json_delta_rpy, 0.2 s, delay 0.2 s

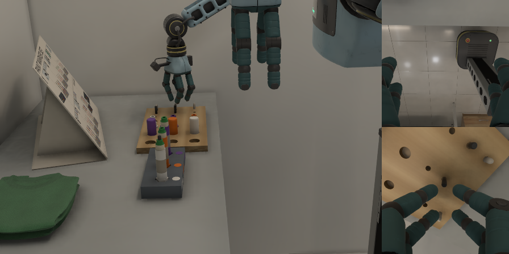R 442 -469 67, 0 0 -100, 59 -80 0, 16, tips 19 -16 131, 19 16 131, -19 16 131, -19 -16 131. L 292 360 377, 0 0 -100, 0 -100 0, 112, tips 19 66 131, 19 -66 131, -19 -66 131, -19 66 131. Base. Camera 362 1048 560, 3 -93 -37, -100 -2 -4

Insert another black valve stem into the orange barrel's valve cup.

{"right": {"position": {"x": 0.8, "y": -0.4, "z": -3.2}}}
